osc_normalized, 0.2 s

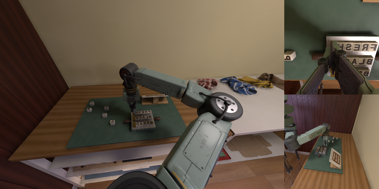R 644 1 84, 0 0 -100, 0 -100 0, 0. Base. Camera 242 -10 514, 78 -9 -62, -11 -99 0

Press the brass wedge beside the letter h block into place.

[0.002, 0.001, -0.037, 0.000, 0.000, 0.000, 1.00, 0.000, 0.000, 0.000]
